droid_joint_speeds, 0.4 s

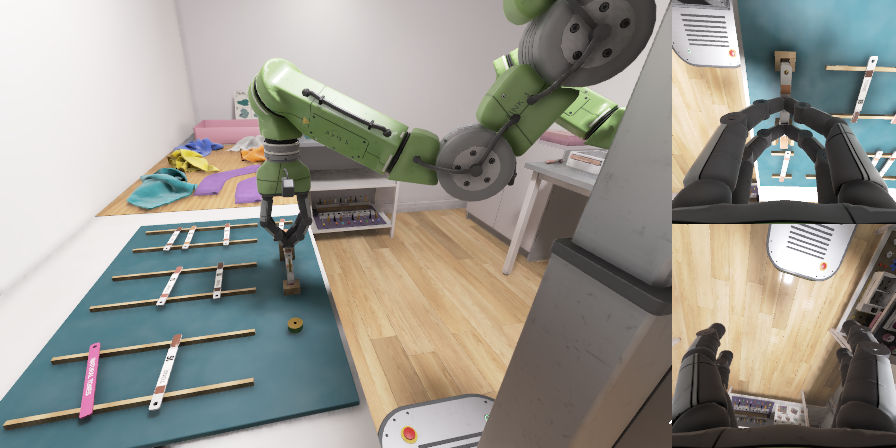R joints -26 -45 73 88 114 155 34, 332 -71 136, 0 0 -100, -28 96 0, 126, tips 18 -74 147, 18 74 147, -18 74 147, -18 -74 147. L joints 63 -41 59 95 121 147 -31, 201 438 95, 0 0 -100, -2 100 0, 0, tips 18 6 147, 18 -6 147, -18 -6 147, -18 8 147. Torso joints 755. Base. Camera -317 451 370, 88 -18 -44, -19 -98 2

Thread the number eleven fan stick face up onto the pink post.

[0.00, 0.00, 0.00, 0.00, 0.00, 0.00, 0.00, 0.00, 0.000, 0.000, 0.000, 0.000, 0.000, 0.000, 0.000, 0.000, 0.000, 0.000, 0.000, 0.000, 0.00, 0.06, -0.15, 0.03, 0.09, -0.12, 0.09, 1.00, 0.000, 0.000, 0.000, 0.000, 0.000, 0.000, 0.000, 0.000, 0.000, 0.000, 0.000, 0.000, 0.000, 0.000, 0.000, 0.000]
